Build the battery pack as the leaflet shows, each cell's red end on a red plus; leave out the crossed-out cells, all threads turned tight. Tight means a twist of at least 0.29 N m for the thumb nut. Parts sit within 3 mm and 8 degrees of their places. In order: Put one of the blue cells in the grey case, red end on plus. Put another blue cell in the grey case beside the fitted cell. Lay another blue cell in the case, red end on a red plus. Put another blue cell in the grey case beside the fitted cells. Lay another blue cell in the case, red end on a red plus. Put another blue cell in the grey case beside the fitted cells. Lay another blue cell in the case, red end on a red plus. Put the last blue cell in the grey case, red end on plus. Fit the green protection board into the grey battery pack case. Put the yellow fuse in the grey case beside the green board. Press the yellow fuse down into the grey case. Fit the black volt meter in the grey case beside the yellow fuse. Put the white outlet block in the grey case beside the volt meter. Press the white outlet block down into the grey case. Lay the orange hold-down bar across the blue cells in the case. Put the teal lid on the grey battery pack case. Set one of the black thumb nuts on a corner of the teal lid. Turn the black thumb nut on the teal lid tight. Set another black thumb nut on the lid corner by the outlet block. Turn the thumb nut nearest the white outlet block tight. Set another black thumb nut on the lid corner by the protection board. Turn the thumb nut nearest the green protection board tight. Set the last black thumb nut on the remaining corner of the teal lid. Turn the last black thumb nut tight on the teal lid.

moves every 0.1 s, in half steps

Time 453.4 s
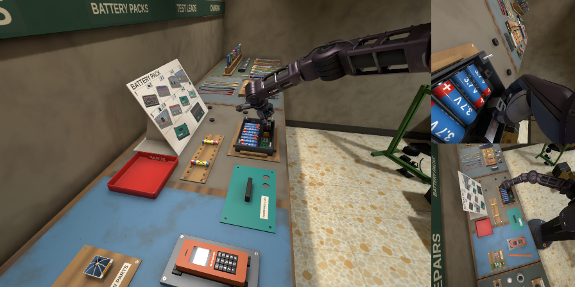C532 R557604455538592490526500597011t513523604i513556605m505537562r492534555l482533550e583529402

Rt501517495i502484495l501500498
R503494499500500504500m500500497l501500498
R505492498501500512500t501516495i502484495m500500497r500500498l501500498
R508490497504500519500r500500498
R511492496506500527500m500500497r500500498l500500498e557470525
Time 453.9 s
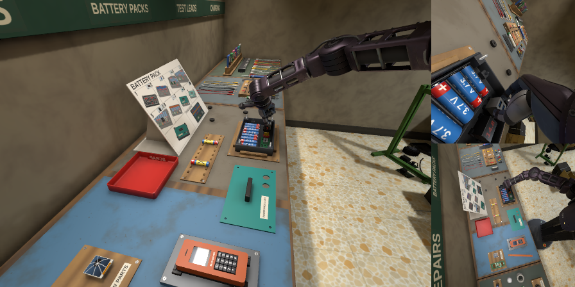C532 R558603456529595492525500597009t513524604i513555605m505537557r492534551l483533547e589526405

R511492496507500529500r500500498l500500498
R510494493508500527500
R507494494507500523500m500500498r500500498l500500498
R506496496503500517500
R503498497502500510500
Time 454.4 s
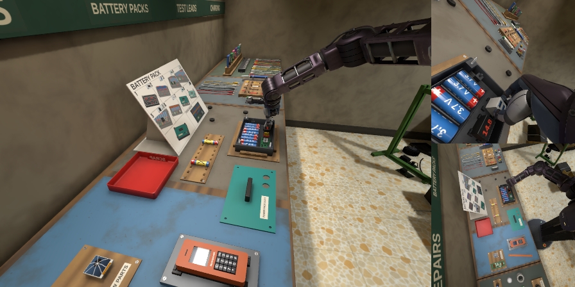C532 R559602455509600497525501597009t512524604i513555605m506537554r492534549l482533544e601521409

R501498498t502516495m500501498r499501499l500501499
hold
hold
R499498497499500497500
R497498497498500490500r500501499l500501499
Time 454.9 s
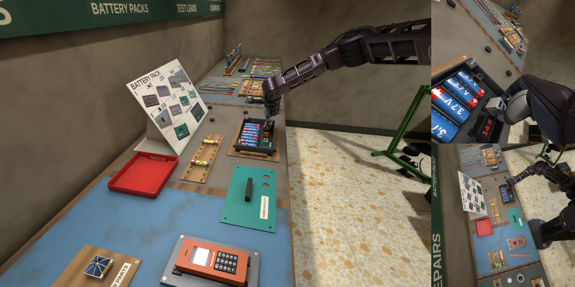C532 R559602455509600497525501597010t513524604i513555605m506538553r491534548l482534543e602521409

R495500498499498482500
R492500499499498478500
R490502498498498475500
R493502497499500478500
R495504498499500482500
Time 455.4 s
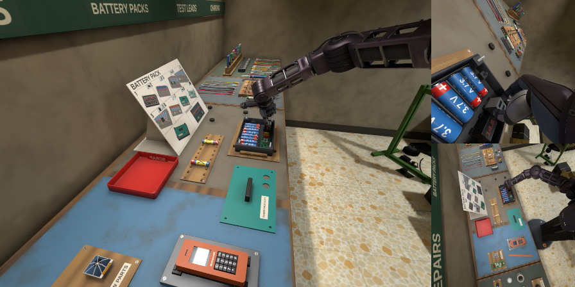C532 R558603455529596496524497597010t513524604i513555605m506538553r491535547l482535543e592524407

R496506498499500488500
R498506499499500493500
hold
R501500498
hold
hold
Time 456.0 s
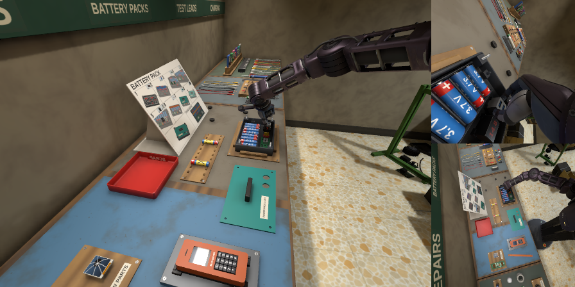C532 R557604455533594495524497597010t513524604i513555605m506538553r491535547l482535543e588527405

Rt500512496i502488496r500501500
Rt500504499i501496499r500501500
Rt500499500i500501500r500499500
R501498498t501497500i500503500r500499500
hold
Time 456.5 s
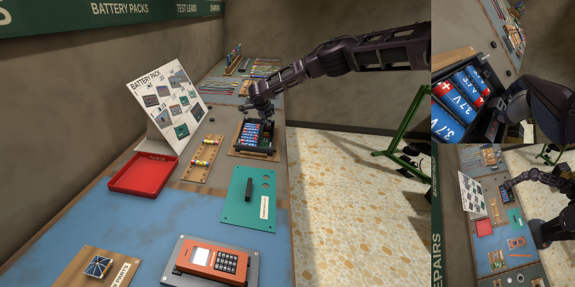C532 R557604455533594495524497597013t512522604i513558605m506538553r492535547l482535543e588527405

Rt500498500
Rt500498500
R501496498t500497500
hold
R501492498t500497501
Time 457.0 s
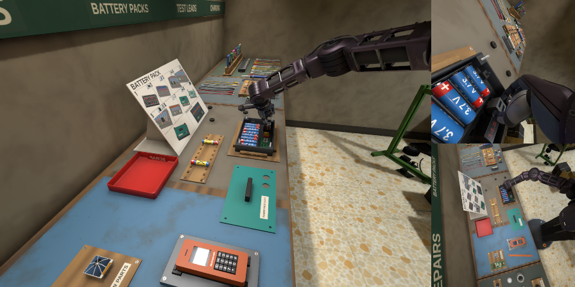C532 R557604456533594495524497597014t512521604i513559605m506538553r492535547l482535543e588526405

R501486498501500503500
R503476497503500512500
R509468495506500525500t501497500
R514464493509500535500t500499500i500501500m500499504r500499503l500499501
R515466491509500539500m500498506l500498505e578464522
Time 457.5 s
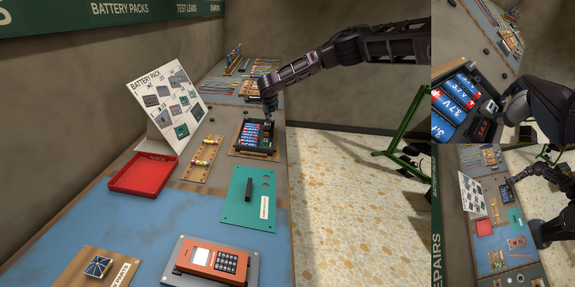C532 R559597455514599500524497597017t513518604i513559605m506537555r492534549l482535543e599520409

R508478492506500527500m500499507r500499506l500499503e552474510
R502490495m500500505l500500504e518492504
Rm500501504l501499503
Rm500500502r500500502l501499503
Ri500501500l500500501
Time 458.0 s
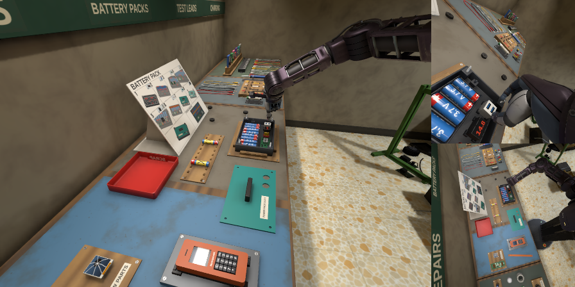C532 R559595455507600501525497597017t513518604i513560605m506536562r492533554l482533549e605517410

Rt513505500i500508501m499500504r500500502
R501498498t534522493i501527498m498509527r500499513l500499503
Rt542539481i503547487m497545543r497521540l498504523
Rt529550467i507547478m498582524r494564540l490533538
Rt501551462i508530481m500581495r494582515l481563521
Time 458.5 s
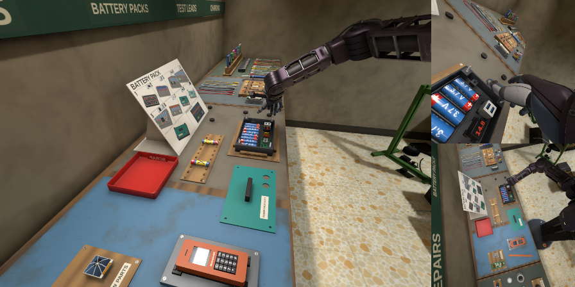C532 R559595455507600501525497597029t560563581i517611590m502598605r487573602l473548584e605517410

Rt491533474i507514488r496567486l486563498
Rt491514490i503504497m501510493r500524488l497537486
Rt496500501i499495505m500495504r500505495
Rt497488509i493469521m499463516r501481511l501496503
Rt491476512i492442523m500427501r503440508l505468513
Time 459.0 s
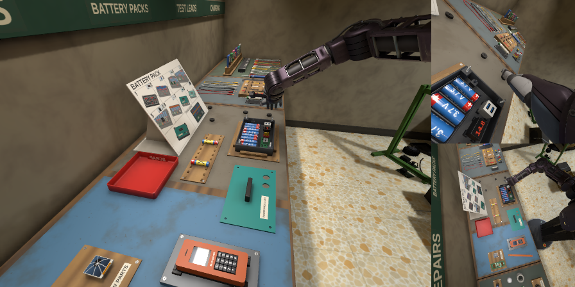C532 R559595455507600501525497597008t548579569i517600599m503600603r486604595l467596578e605517410

Rt481466507i495437514m502424469r506422479l512440498
Rt473465497i499452501m503453461r505443457l513443473
Rt479474494i501475497l504467465
hold
Rm500499495r500500495l503500492
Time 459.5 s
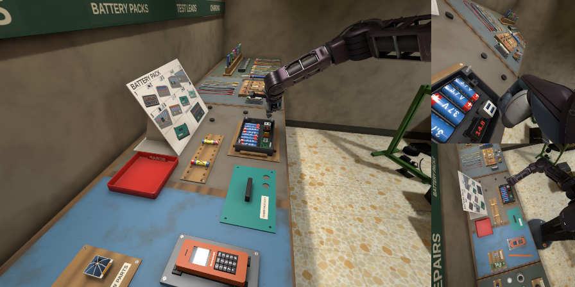C532 R559595455507600501525497597000t519539569i514542605m505536566r491534557l480532552e605517410

R501500498504500502500m500500496l501500497
R502508496515500500500t499499499i500499500
R502516495527500499500t499499499
R500520491531500499500
R500518491530500500500
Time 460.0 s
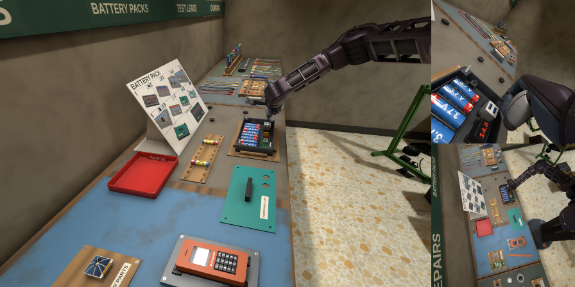C532 R559599455507598519525480595000t518537568i514541605m505537563r491534556l481532550e604520410

R501516494520500500500
R501512498
R501512498502500501500
R499510497
R499512497
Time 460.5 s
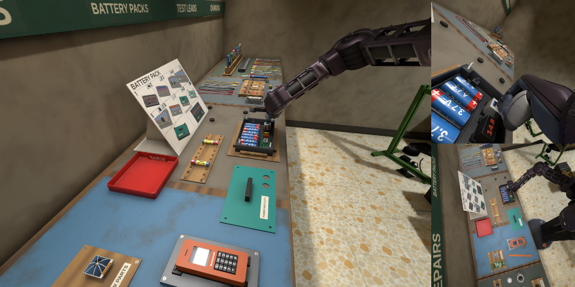C532 R559602455506597525525474593000t518537568i514541605m505537563r491534556l481532550e602523409

R501514498
R502522496
R501530498i500499500
R501530498
Ri501497499
